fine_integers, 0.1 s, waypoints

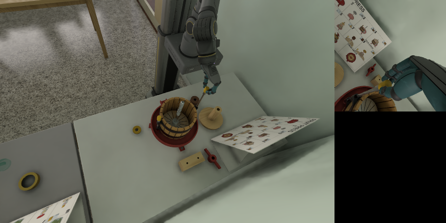R 443 -172 352, 0 0 -100, 99 11 0, 10, tips 13 26 105, 21 47 106, 6 50 105. Base. Camera 693 -522 832, -39 28 -88, 40 91 11
44256,-17228,35212,-20969,-23392,13,1022,1285,2573,10483,2091,4731,10594,569,4979,10529,0,0,0

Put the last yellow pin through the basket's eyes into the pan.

44169,-17252,34299,-20976,-23390,21,0,1417,3789,10152,1881,3960,10308,511,4534,10303,-9,73,0
